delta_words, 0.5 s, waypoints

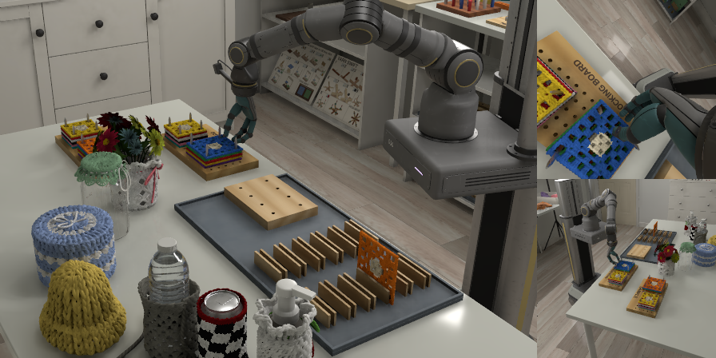R -81 764 1745, -52 79 -33, 66 61 43, 20, tips 13 23 104, 17 55 106, 3 56 105. Base. Camera 828, 1 45 89, 100 -1 0

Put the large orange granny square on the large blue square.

R right 14 up 30 near 3 ccw 1 close 1t500500500i500500500m500500500 B500500500
